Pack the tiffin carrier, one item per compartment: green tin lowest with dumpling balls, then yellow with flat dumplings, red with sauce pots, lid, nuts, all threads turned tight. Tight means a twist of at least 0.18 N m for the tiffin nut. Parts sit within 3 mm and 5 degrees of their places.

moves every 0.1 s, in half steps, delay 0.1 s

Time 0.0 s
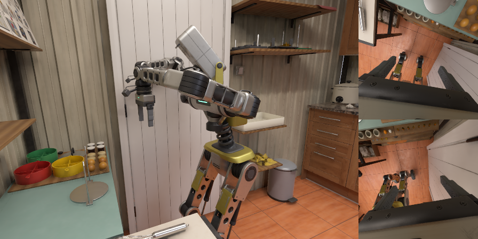C514 R448547551500600500451500587110e498488602 L464556464500600500451500587110e514511413

hold
R500494500 L500494500
R500482500e500482500 L500482500e500482500
R500466500e500464500 L500464500e500464500
R500452500e500456500 L500452500e500454500
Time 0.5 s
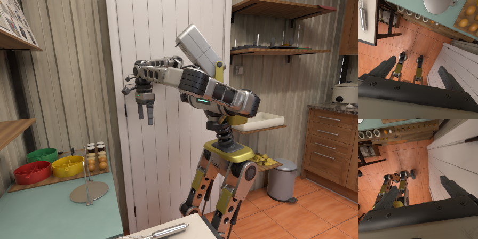C514 R448544551500600500451500587110e498487602 L464553464500600500451500587110e514509413

R500450500e501456498 L500450500e502454501
R500452500e501458498 L500454500e500456500
R500458500e500458500 L500460500e500460500
R500464500e499460502 L500464500e498462499
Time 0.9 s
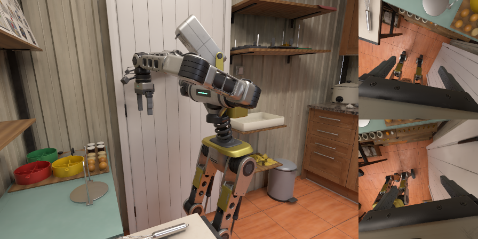C514 R448533551500600500451500587110e499477602 L464542464500600500451500587110e514499414

R500474500e497462501 L500472500e499466497
hold
hold
hold
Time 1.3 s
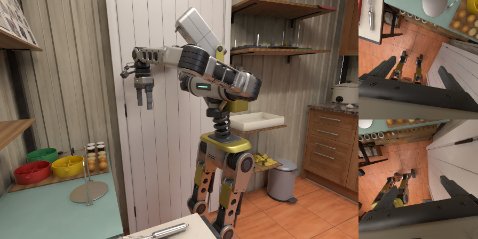C514 R448529551500600500451500587110e498470602 L464538464500600500451500587110e514493413

hold
hold
hold
B500500502
B500500506
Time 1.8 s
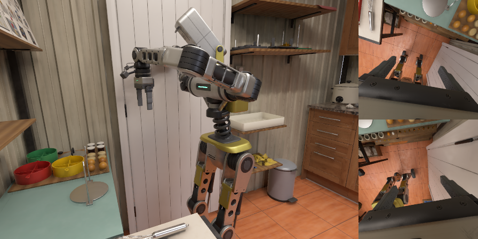C514 R448529551500600500451500587110e498470602 L464538464500600500451500587110e514493413

B500500511
B500500515
B500500519
B500500523
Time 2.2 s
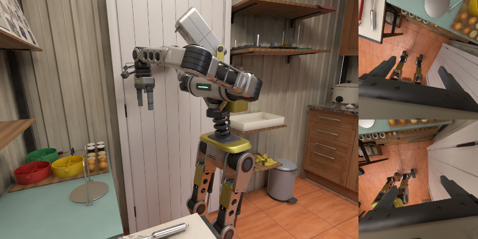C514 R446529548500600500448500586110e496470600 L465538462500600500448500586110e517493412

B500500527
B500500530
L501500498 B500500534
B500500538
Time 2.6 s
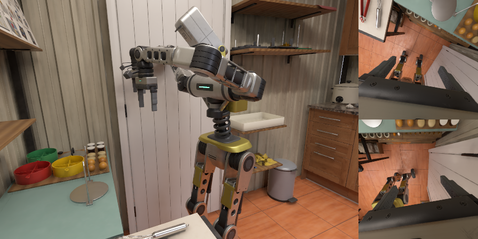C514 R444529539500600500442500581110e488470595 L469538455500600500442500581110e524493409

R499500497 B500500542
B500500546
B500500550
B500500553
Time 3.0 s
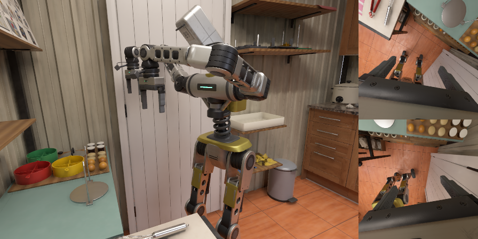C514 R440529522500600500431500572110e475470583 L478538442500600500431500572110e541493405

B500500556
B500500559
B500500562
B500500565
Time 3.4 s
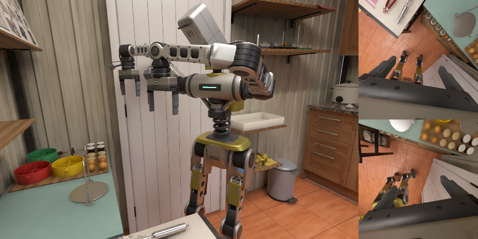C514 R439529504500600500421500561110e465470572 L488538432500600500421500561110e554493404

B500500567
B500500570
B500500573
B500500575
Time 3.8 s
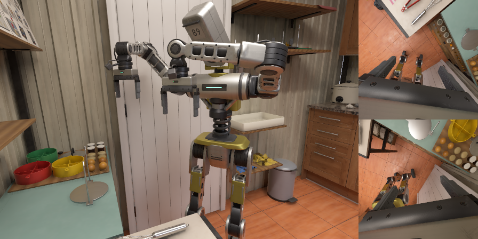C514 R442529481500600500410500544110e454470552 L505538420500600500410500544110e575493406

B500500577
L502500501 B500500579
B500500581
B500500582
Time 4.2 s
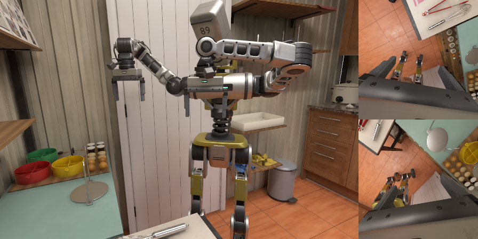C514 R451529455500600500402500521110e446470527 L527538410500600500402500521110e598493414

B500500583
B500500585
B500500586
R503500499 B500500586
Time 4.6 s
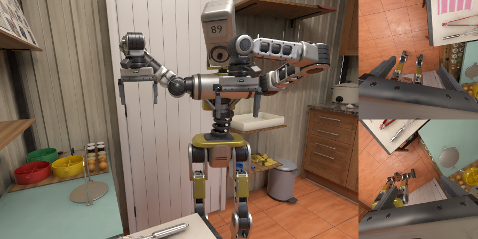C514 R467529431500600500400500496110e445470499 L552538406500600500400500496110e620493427

B500500587
R500500500 B500500588
B500500588
B500500587
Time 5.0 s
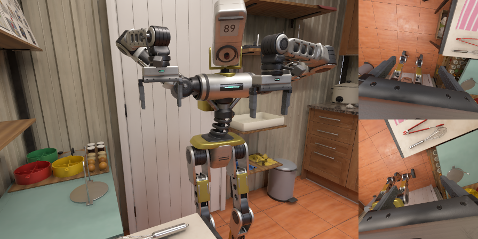C514 R491529410500600500405500470110e451470470 L579538409500600500405500470110e639493447

B500500587
B500500587
B500500587
B500500586
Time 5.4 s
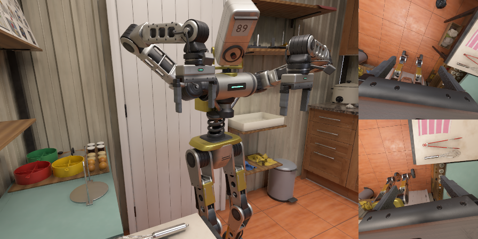C514 R522529395500600500418500443110e469470438 L607538420500600500418500443110e654493478

B500500584
B500500583
B500500582
B500500580
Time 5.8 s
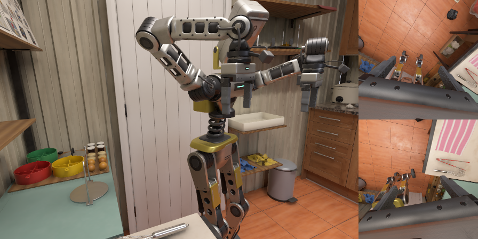C514 R548529391500600500432500426110e483470423 L625538434500600500432500426110e658493497

B500500578
B500500577
B500500575
B500500572
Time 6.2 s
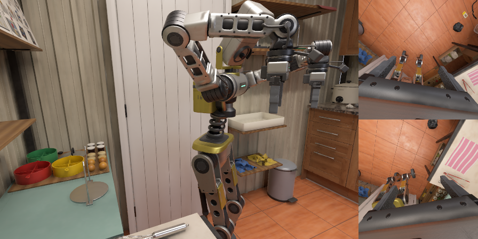C514 R576529392500600500452500412110e506470408 L640538452500600500452500412110e657493522

B500500570
B500500567
B500500564
R498500499 B500500561
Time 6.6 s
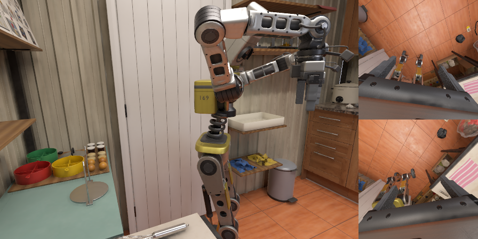C514 R602529400500600500474500403110e533470398 L651538474500600500474500403110e650493547

B500500559
B500500556
B500500552
B500500548
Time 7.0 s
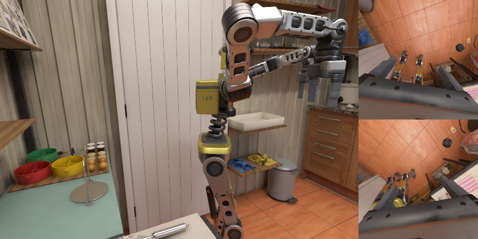C514 R620529410500600500491500400110e552470396 L655538491500600500491500400110e642493563

L501500498 B500500545
B500500542
B500500538
B500500534
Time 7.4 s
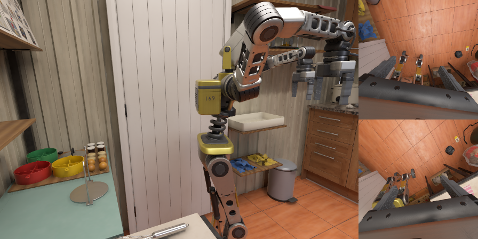C514 R631529418500600500503500400110e563470396 L656538503500600500503500400110e636493571

R498500499 B500500530
B500500526
B500500521
B500500517
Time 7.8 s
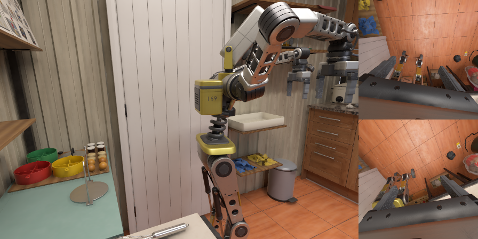C514 R640529426500600500513500401110e574470398 L656538513500600500513500401110e628493579

L499500497 B500500514
B500500510
B500500506
B498500502
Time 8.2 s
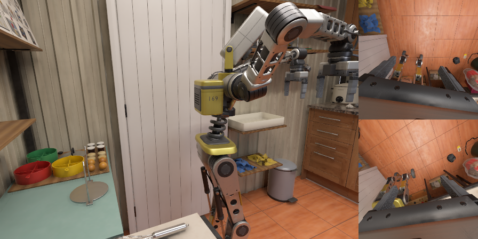C514 R642529430500600500517500401110e578470398 L656538516500600500517500401110e626493581

B489500500
B474500499
B460500500
R492496498 B449500500
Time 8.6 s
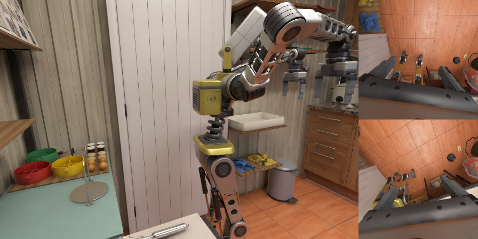C514 R636529429500600500517500401110e568470396 L649538515500600500517500401110e616493580

B443500500
B442500500
B446500500
B453500500
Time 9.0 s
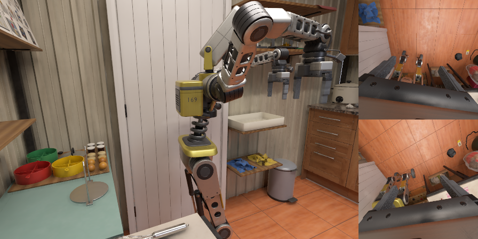C514 R614529425500600500517500401110e550470393 L628538512500600500517500401110e598493576

B464500500
B478500500
B493500499
B501500496
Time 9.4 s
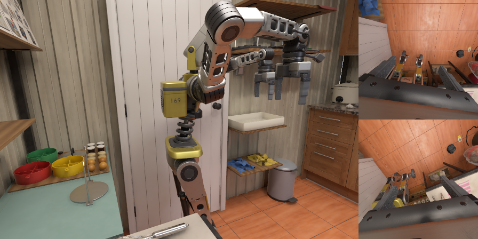C514 R597529422500600500517500401110e533470390 L610537509500600500517500401110e581493574

B502500491
B500500486
B499500480
R498500499 B499500474
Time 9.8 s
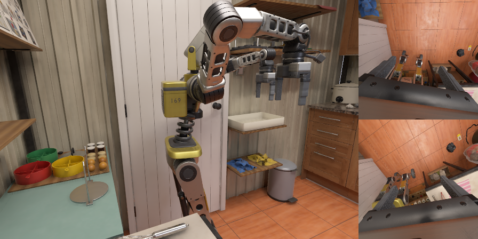C514 R596529419500600500514500401110e529470390 L612538506500600500514500401110e585493571

B500500469
B500500464
R498500499 B500500459
B500500453
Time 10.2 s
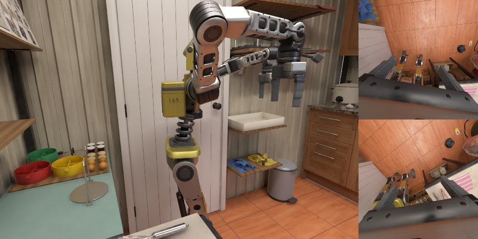C514 R589529412500600500506500400110e521470389 L612538497500600500506500400110e590493565

B500500449
L501500498 B500500445
B500500441
R498500499 B500500436
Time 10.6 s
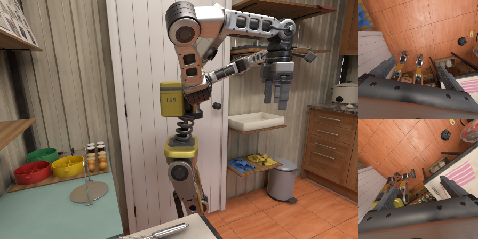C514 R575529402500600500490500400110e504470388 L611538482500600500490500400110e599493552

B500500433
B500500429
B500500426
B500500424
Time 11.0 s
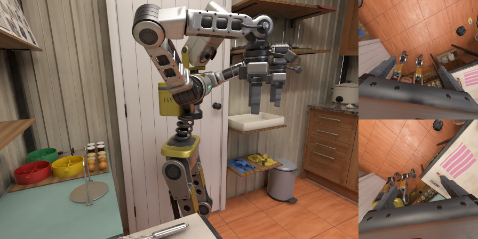C514 R553529391500600500470500404110e481470392 L605538462500600500470500404110e608493533

L498500499 B500500422
B500500419
B500500417
B500500416
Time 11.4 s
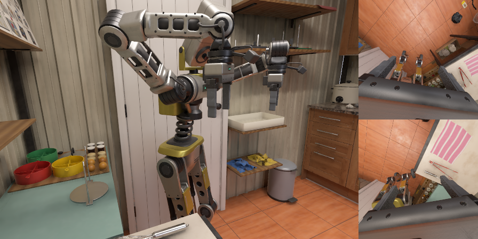C514 R527529384500600500449500414110e457470402 L594538441500600500449500414110e613493509

B500500415
B500500414
B500500414
B500500414
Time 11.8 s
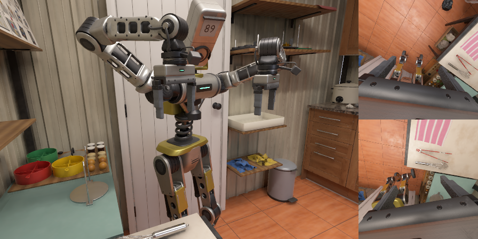C514 R496529384500600500428500430110e434470420 L576538422500600500428500430110e612493483

B500500415
B500500416
B500500417
B500500418
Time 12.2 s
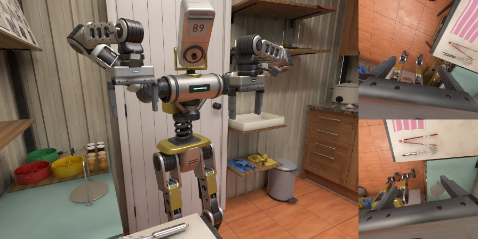C514 R467529391500600500413500451110e416470442 L554538408500600500413500451110e605493458

B500500420
B500500423
B500500425
B500500428
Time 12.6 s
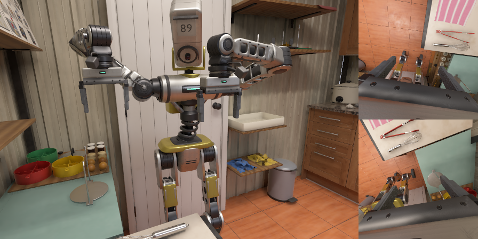C514 R443529405500600500404500473110e405470467 L530538400500600500404500473110e592493436

B500500431
B500500435
B500500439
B500500443
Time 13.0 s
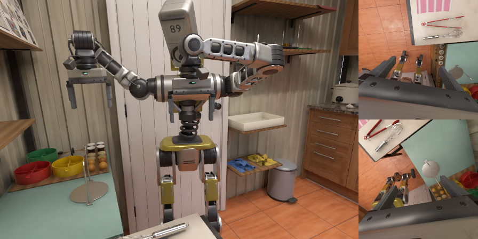C514 R424529422500600500400500494110e401470490 L509538398500600500400500494110e577493421

B500500448
B500500452
L503500499 B500500457
R501500498 B500500461
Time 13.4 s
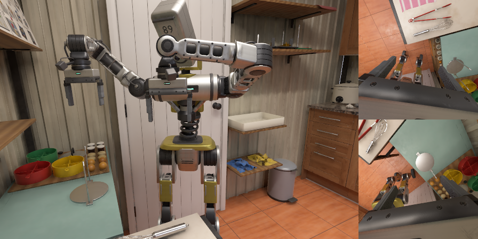C514 R413529437500600500401500510110e401470508 L493538400500600500401500510110e563493411

B500500467
B500500472
B500500478
B500500483
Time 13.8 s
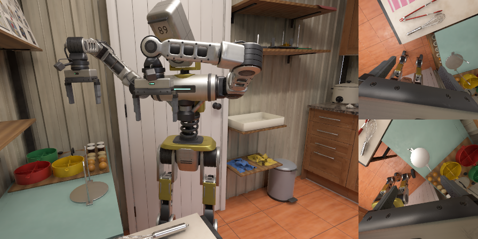C514 R407529447500600500402500521110e402470519 L483538402500600500402500521110e554493406

R501500498 B500500489
B500500494
hold
hold
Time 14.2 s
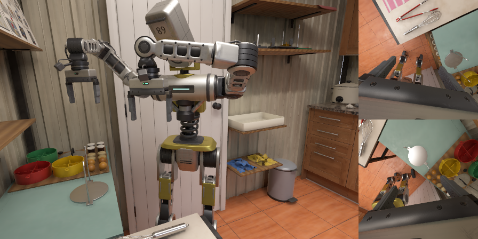C514 R405529451500600500403500524110e403470523 L479538404500600500403500524110e551493405

R497502501500500500460
R486512511499504502460
R469526522496508503460
R448540537494512504460
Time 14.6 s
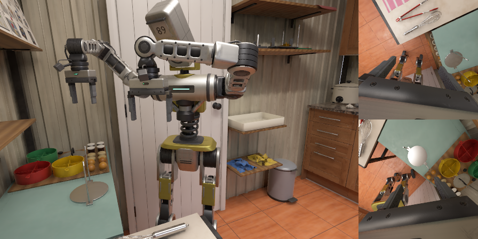C514 R404530452500600500403500526070e403471524 L479538403500600500403500524110e551493405

R434550548493516505500e504530551
R428556551495518506500e513522551
R425558552494520508500e518516545
R425558552494520508500e519514538
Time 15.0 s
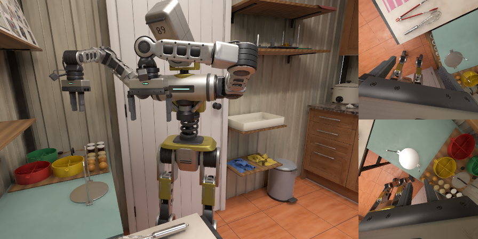C514 R391540461496600495407498536030e403477535 L479538404500600500403500524110e551493405

R426558555494520508500e517510533
R424558554494518508500e513510527
R424556554494518508500
R424558554494520508500
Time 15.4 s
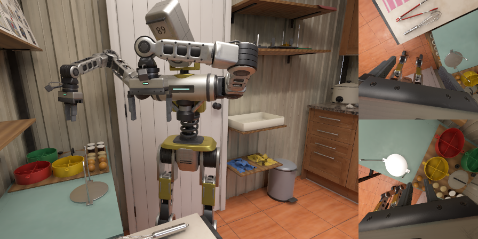C514 R375553472490599491413496549030e406480542 L479538404500600500403500524110e551493405

R424558554492520507500
R424558554492520507500
R424556554494520508500
R424556554495520506500
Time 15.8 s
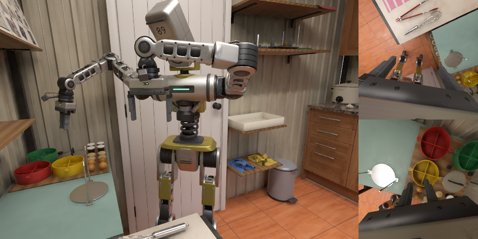C514 R356568485483598487423495563030e405486545 L479538404500600500403500524110e551493405

R424556554495518506500
R424558554494518508500
R424558554492520507500
R424556554492520507500
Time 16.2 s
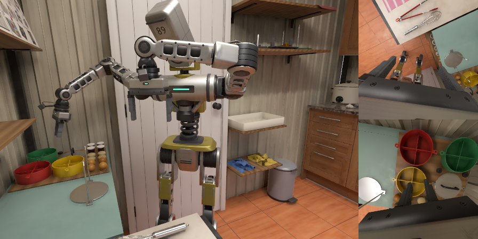C514 R342579495478596485431495572030e402491545 L479538404500600500403500524110e551493405

R424556554494520508500
R424558554494520508500
R424558554492520507500
R424556554492518507500
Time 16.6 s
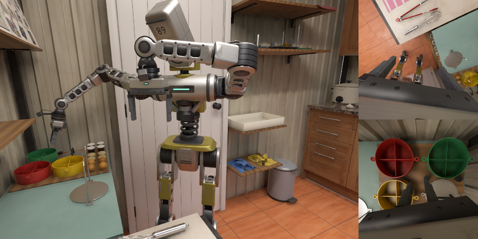C514 R323593508470594483444497583030e394505542 L479538404500600500403500524110e551493405

R425556552495518506500
R433550545495518506500
R443542539495516506500
R455530531496512504500
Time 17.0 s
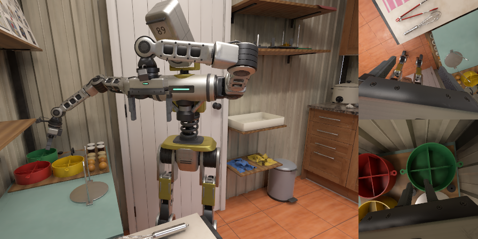C514 R310604518465592483454499589030e390516538 L479538404500600500403500524110e551493405

R468518520498508504500
R478514513498506504500e495536487
R487510507e499532497
hold
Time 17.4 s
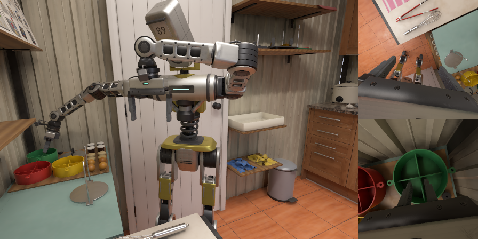C514 R302609523461591483460500592030e387525532 L479538403500600500403500524110e551493405

hold
hold
hold
R498502499e510522512
